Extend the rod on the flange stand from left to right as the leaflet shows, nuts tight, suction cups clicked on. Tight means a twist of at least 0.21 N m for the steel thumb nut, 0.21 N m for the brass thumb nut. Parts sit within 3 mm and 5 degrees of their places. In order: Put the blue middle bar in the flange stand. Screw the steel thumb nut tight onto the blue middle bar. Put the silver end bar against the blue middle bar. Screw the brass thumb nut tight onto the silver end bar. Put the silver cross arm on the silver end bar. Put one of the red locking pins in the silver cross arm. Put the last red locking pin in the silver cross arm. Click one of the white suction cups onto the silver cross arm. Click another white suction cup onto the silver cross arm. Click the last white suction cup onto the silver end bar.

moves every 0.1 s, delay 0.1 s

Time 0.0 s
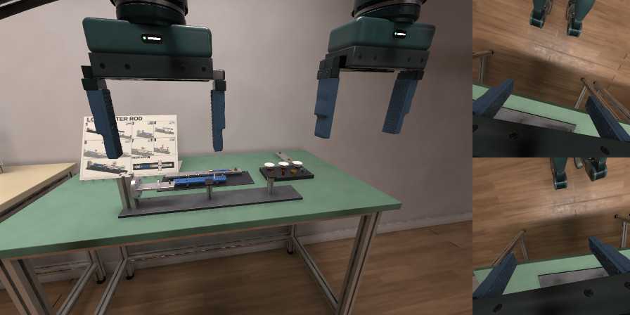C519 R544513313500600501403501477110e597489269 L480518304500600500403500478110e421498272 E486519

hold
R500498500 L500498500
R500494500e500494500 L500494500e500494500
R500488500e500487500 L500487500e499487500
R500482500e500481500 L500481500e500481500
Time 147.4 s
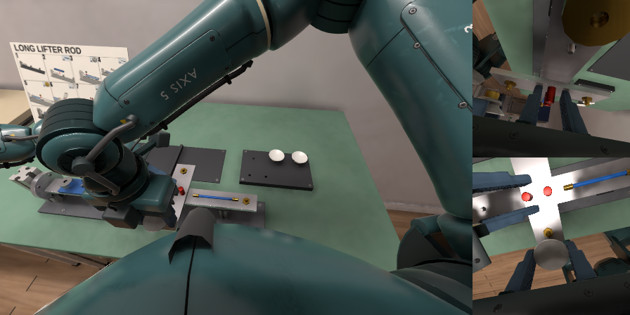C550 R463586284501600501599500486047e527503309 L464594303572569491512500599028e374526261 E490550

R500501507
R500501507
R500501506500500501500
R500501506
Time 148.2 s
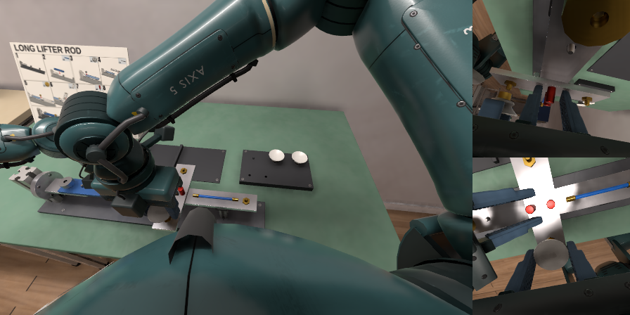C550 R463587289500600501599501486047e529504310 L464594303571569491512500599028e373526261 E490550

R499506501
R500506501
R500506501499500500500
R500507501
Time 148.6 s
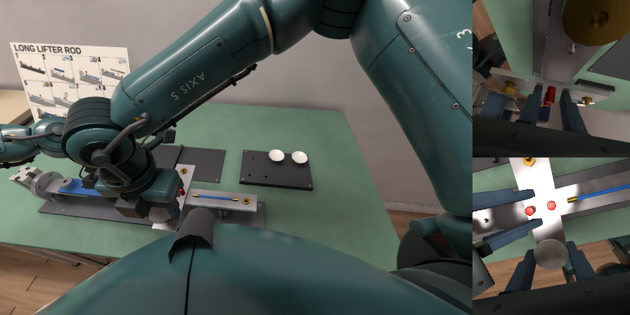C550 R463589289499600501599501486047e529505310 L463594303571569491512500599028e373526261 E490550

R500508501
R500510501
R500510501
hold
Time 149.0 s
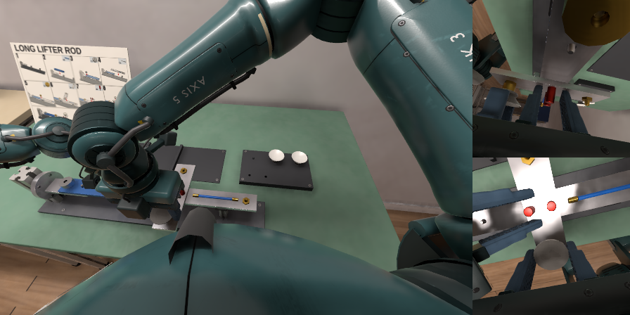C550 R463590289499600501599501486047e528506311 L463594303571569492512500599028e373526261 E490550

R500505501
R500503501
R500502501
R500500501
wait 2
R500500501500500500515
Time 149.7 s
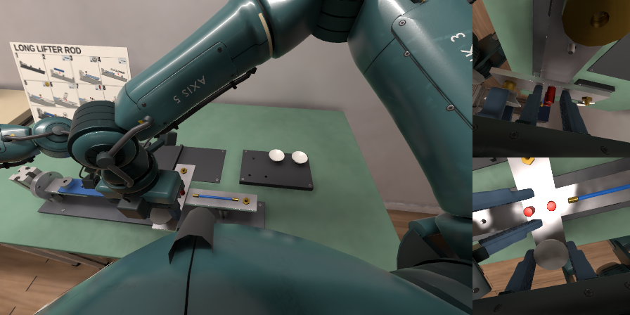C550 R463590289499600501599501486047e529506311 L464594303572569491512500599028e374526261 E490550

hold
hold
hold
R499497500
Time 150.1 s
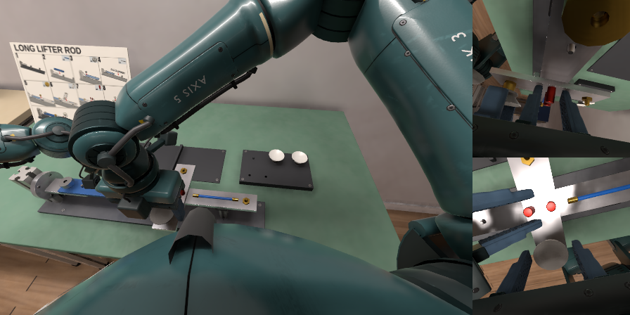C550 R463590289499600501599501486062e529506311 L464594303572569491512500599028e373526261 E490550

R499492500
R501487502
R505484506
R514485513
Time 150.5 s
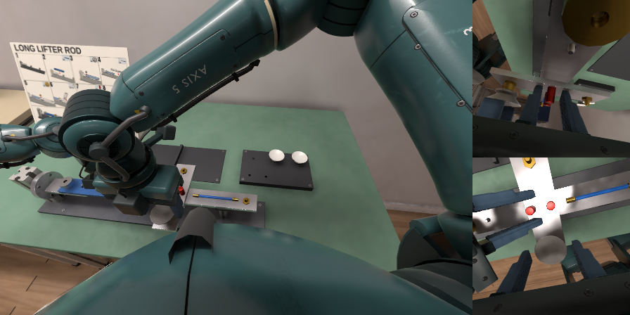C550 R464585290499600501599501486062e531504310 L464594303572569491512500599028e374526261 E490550

R527491523
R536499531500500499500
R540505535
R541510535
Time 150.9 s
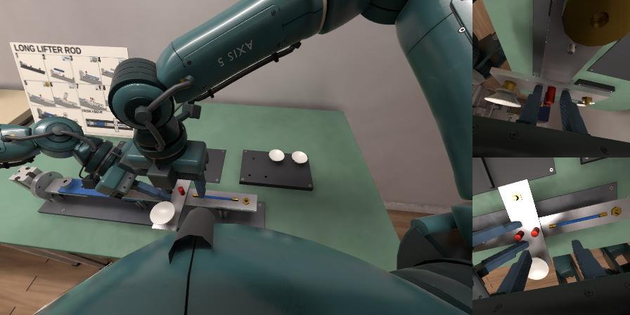C550 R479583301500600501599500486062e548503314 L463594303572569491512500599028e373526261 E490550

R541514534
R540517533
R539518533
R539518533
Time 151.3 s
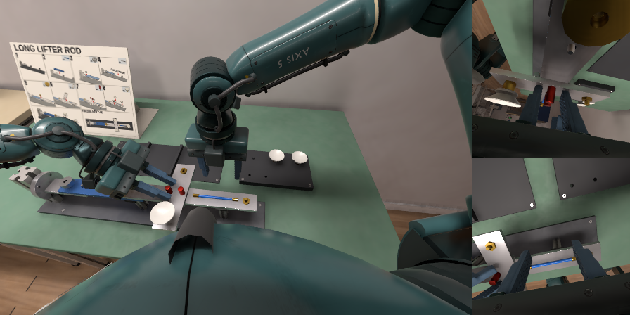C550 R497590315500600501599500486062e566508316 L463594303571569491512500599028e373526261 E490550

R539518534e535511497
R539518534e533510495
R539518534
R539518534
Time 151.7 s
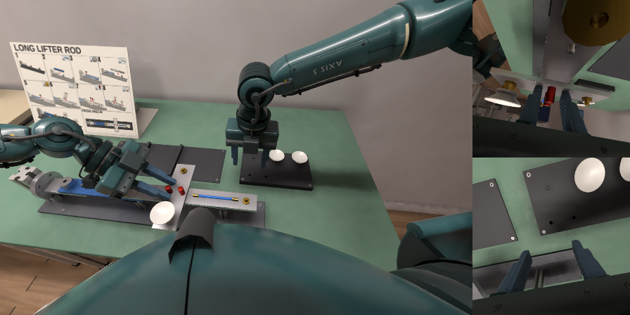C550 R514597329500600500599500486062e581513314 L463594303572569491512500599028e373526261 E490550

R539518533
R535516530
R529514526
R521510520
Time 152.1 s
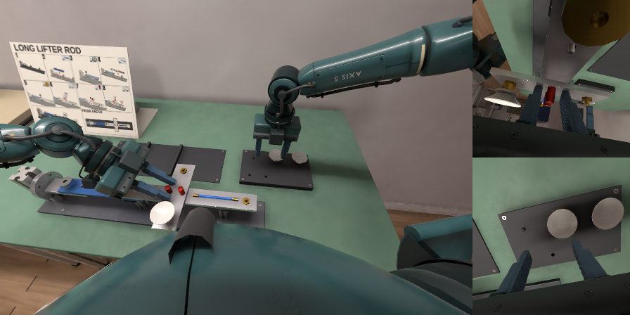C550 R531604342500600500599500486062e591519311 L463594303571569491512500599028e373526261 E490550

R514507513
R507504507
R503502503
hold
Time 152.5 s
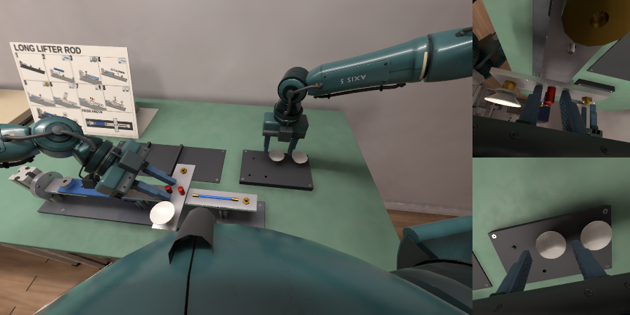C550 R534606345500600500599500486062e593521311 L464594303571569491512500599028e373526261 E490550

hold
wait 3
R498500501
hold
hold
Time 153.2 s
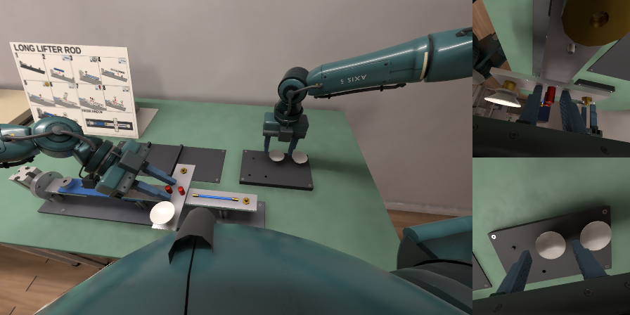C550 R534605345500600501599500486062e592521311 L463594303571569491512500599028e373526261 E490550

hold
R500506501
R500511501
R500513501
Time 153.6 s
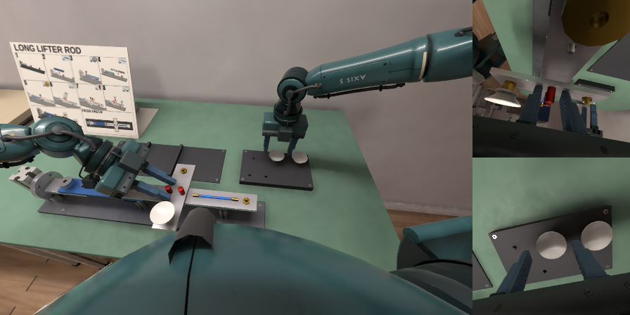C550 R534608345500600500599500486062e592522311 L464594303571569491512500599028e373526261 E490550

R500511501
R500510501
R499508501
hold
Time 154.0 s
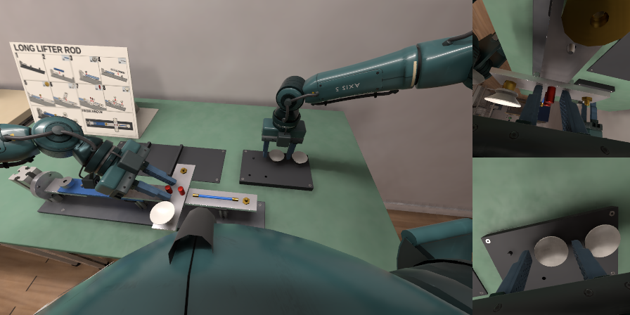C550 R534612345501600501599500486062e591524312 L464594303571569491512500599028e373526261 E490550

hold
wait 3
R501501500
hold
hold
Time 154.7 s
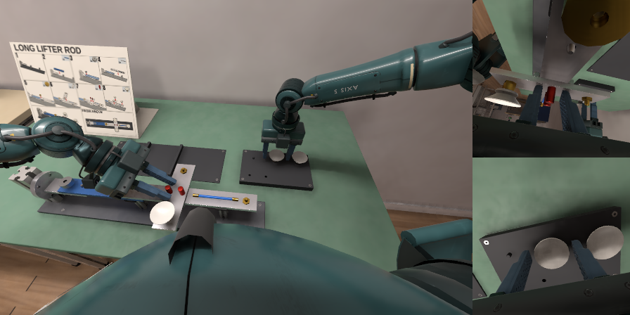C550 R534612345501600501599500486062e592524312 L463594303571569491512500599028e373526261 E490550

hold
R500500501500500500460
R500500501500500501460
R499501501500500500460
R499501501500500500460
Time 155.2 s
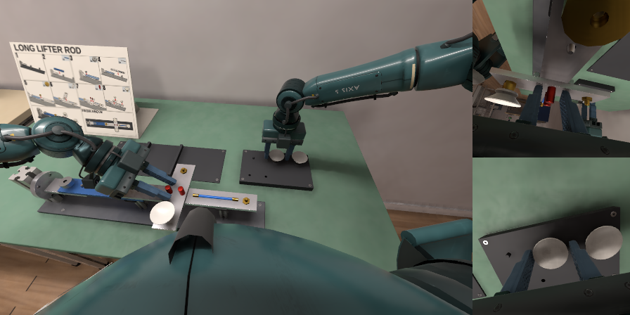C550 R534612345500600501599500486048e592524312 L464594303571569491512500599028e373526261 E490550

R499501501500500500490
R500501501500500500490
R500498501500500500490
R500493501
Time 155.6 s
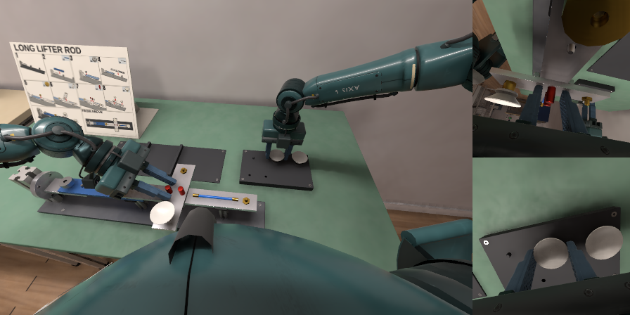C550 R534612345500600501599500486047e592524312 L464594303572569491512500599028e374526261 E490550

R498487500
R495483498
R485481494
R472482488
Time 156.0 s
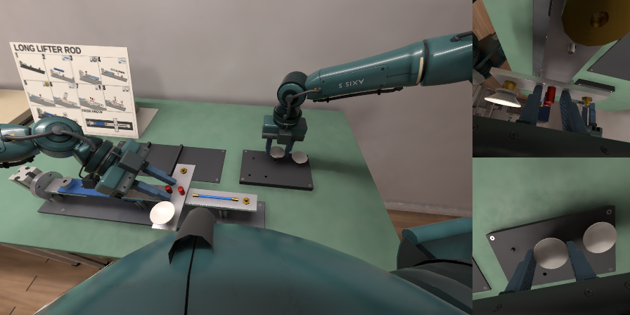C550 R533606344500600501599500486047e592521311 L464594303571569491512500599028e373526261 E490550

R461483483
R456484479
R455484479
R455484479
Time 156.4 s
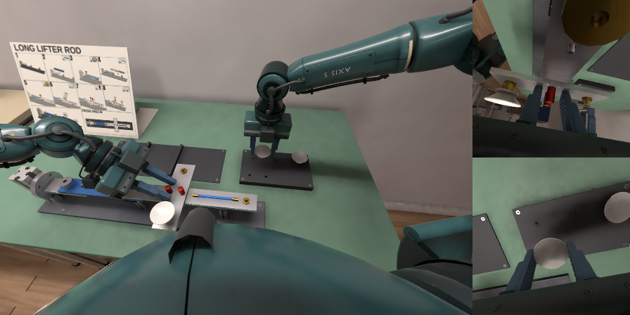C550 R513597335500600501599500486047e580516315 L464594303572569491512500599028e374526261 E490550

R456484480e464488506
R455484480e462487504
R455484480
R455484480
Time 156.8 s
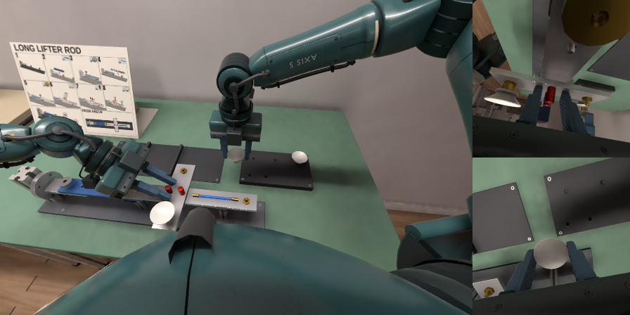C550 R494590327500600501599500486047e564511317 L464594303572569491512500599028e374526261 E490550

R456485479
R456487479
R459492482
R466498485
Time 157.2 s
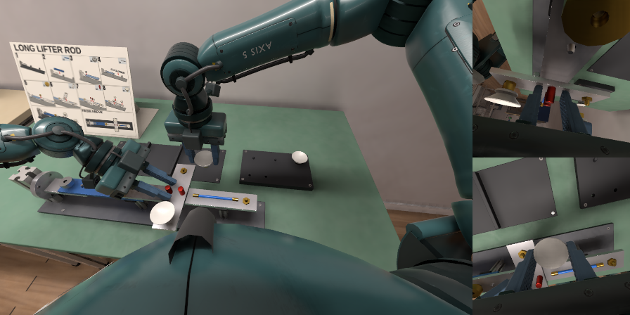C550 R475584318500600501599500486047e546509317 L464594303572569491512500599028e374526261 E490550

R475502489
R483503493
R490502497
hold
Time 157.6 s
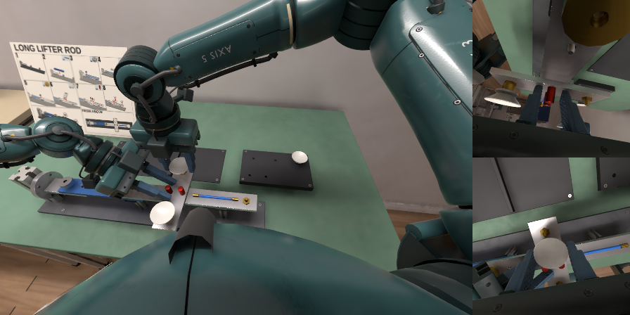C550 R467585314500600501599500486047e539510316 L464594303572569491512500599028e374526261 E490550

R499501501
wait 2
R500501502
R500501504
R500501506
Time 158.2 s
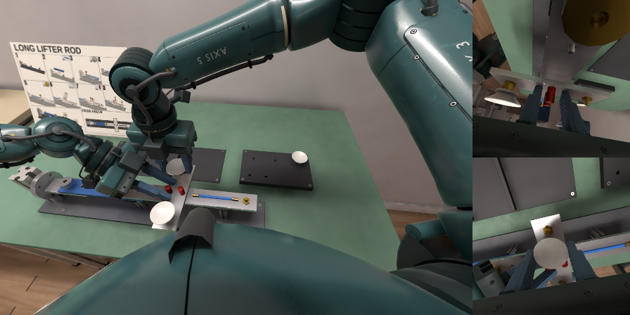C550 R467585315500600501599500486047e539510316 L464594303572569491512500599028e373526261 E490550

R500500506
R500500506
R500501506
R500501506
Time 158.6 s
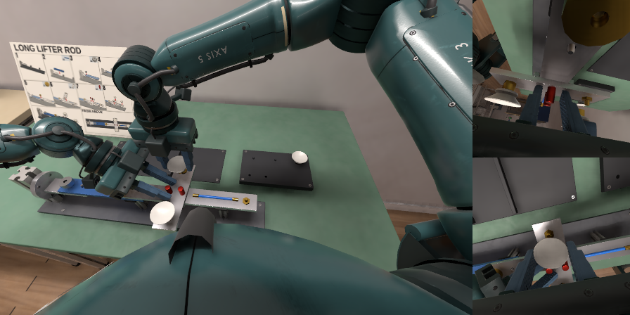C550 R467585317500600501599500486047e539511316 L464594303572569491512500599028e373526261 E490550

R500501507
R500502506
R500503505
R500504503
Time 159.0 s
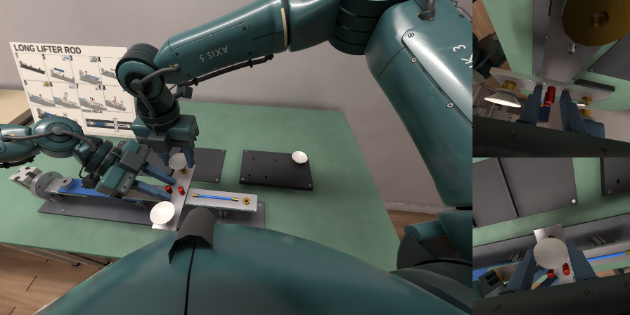C550 R467586319500600501599500486047e539512316 L464594303572569491512500599028e373526261 E490550

R500505502
R499506501
R499506500
R500506500
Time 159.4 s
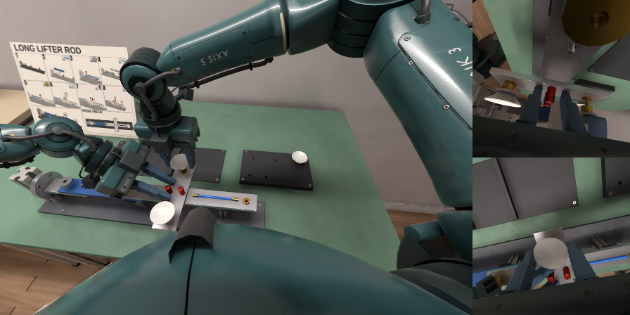C550 R467588319500600501599500486047e539513317 L464594303571569491512500599028e373526261 E490550

R500507500
R500508500
R500509500
R500510500
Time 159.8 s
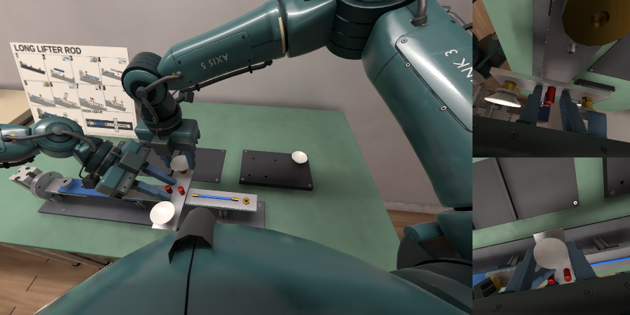C550 R467589320499600502599501486047e539513317 L463594303571569491512500599028e373526261 E490550

hold
R500505500
R500503500
R500501500
R500500500
R499499500
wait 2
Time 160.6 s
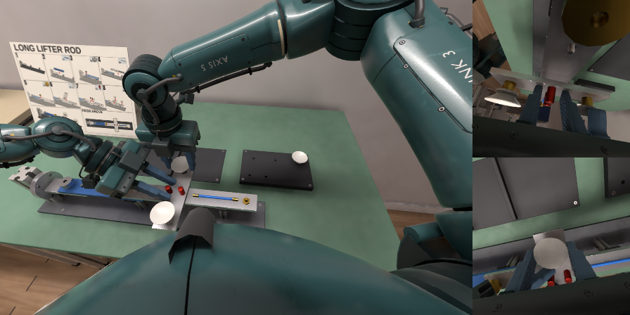C550 R467589319500600501599500486047e539513317 L464594303572569491512500599028e373526260 E490550

R500499500499500500516
hold
hold
hold
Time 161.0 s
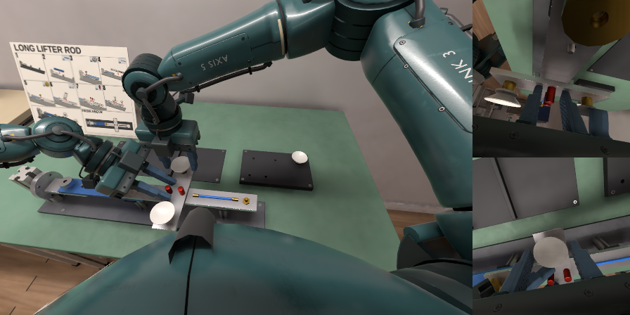C550 R467589319500600501599500486063e539513317 L464594303572569491512500599028e373526261 E490550

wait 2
R499498501 L497508499
R499493501 L494504499
R501487502 L491500500
R505483503 L490496500
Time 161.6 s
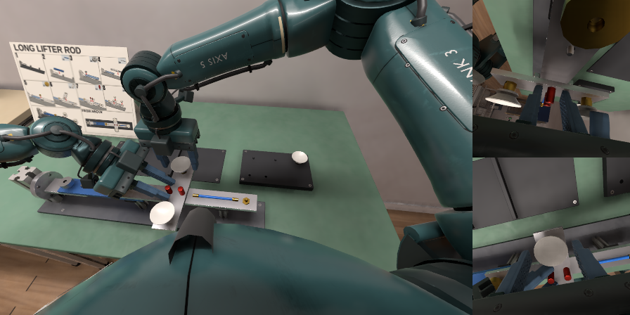C550 R468586319500600501599500486063e540512316 L462594302571570491512501599028e373526259 E490550

R517486505 L490490501e496501491
R533492509 L492487501500501502500e496502492
R544499513 L488484502501500506500e498494492
R549504514 L477481503502500511500e499485489
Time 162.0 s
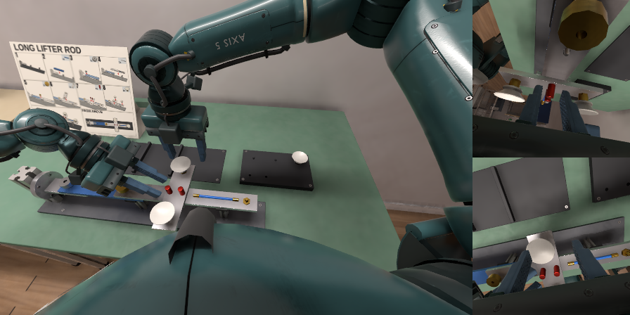C550 R480582323500600501599501486063e552509317 L457588303568573491513500599028e371525255 E490550

R550509514 L466479503502500516500
R549514514 L459480504501501518500
R549518514e542506495 L459482505501501518500e498492489
R548518515 L461485505502500517500e498496490
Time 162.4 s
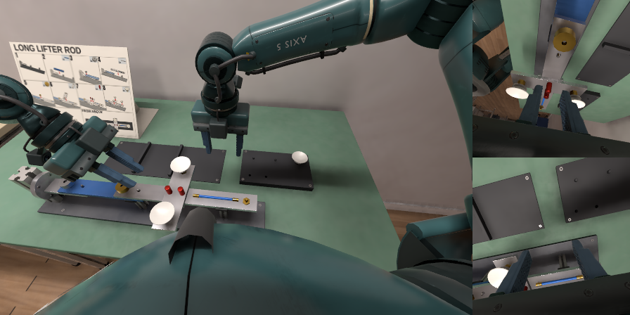C550 R499586328499600500599501486063e572511316 L443581305551586493513500599028e370519249 E490550

R548517515 L469488503501500513500
R548518514 L479491503501500509500
R549519514 L488495502500500506500
R549518514
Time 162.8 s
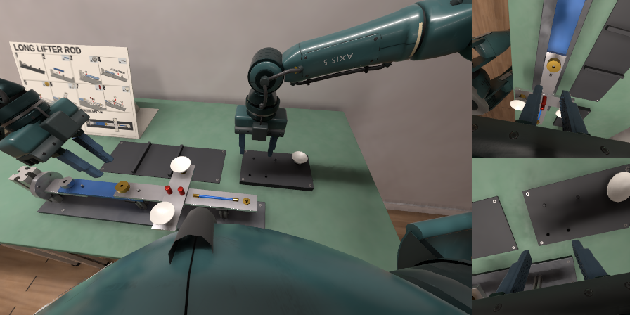C550 R523595334499600500599501486063e589516311 L431576306535594495513500599028e370517247 E490550

R548518514 L499500500
R547518514e531511483
R543516513e524509485
R536513511e520509487
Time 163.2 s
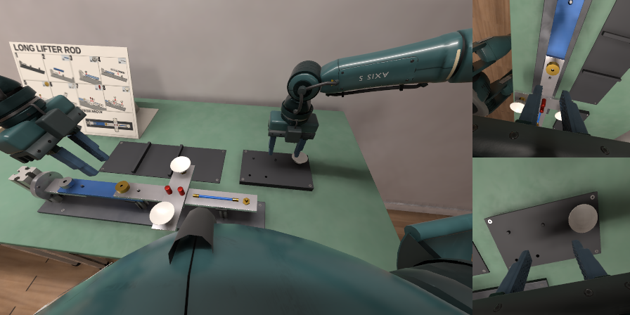C550 R541602339500600500599500486063e603521304 L431575306534594495513501599028e370517247 E490550

R526510508e516512490
R517507505e511512493
R510504503e506508496
R504501502
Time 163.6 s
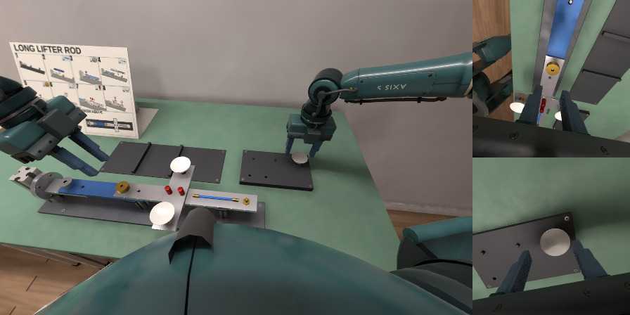C550 R552606342500600500599500486063e608526300 L431576306534594495513501599028e370517247 E490550

hold
hold
R500505500
R500511500
